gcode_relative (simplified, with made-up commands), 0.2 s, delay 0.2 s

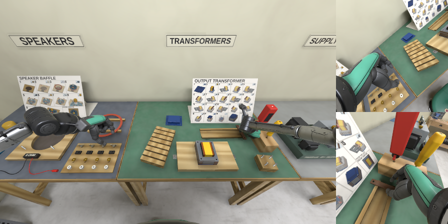R 568 -467 48, 42 1 -91, 2 -100 0, 13, tips 15 27 124, 15 67 125, 7 44 74, -10 40 66, -21 39 60. L 397 244 229, -4 -17 -98, -97 26 -1, 26, tips 15 -18 125, 15 -75 126, 6 -43 74, -10 -40 66, -22 -39 60. Base. Head 0 42. Camera 88 0 649, 74 0 -68, 0 -100 0

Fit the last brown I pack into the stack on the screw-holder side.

T1 G91 G1 X-0.9 Y-1.1 Z-6.0 A-0.5 B0.0 C0.5 S13.0
T2 G91 G1 X0.0 Y0.0 Z0.0 A0.0 B0.0 C0.0 S25.8
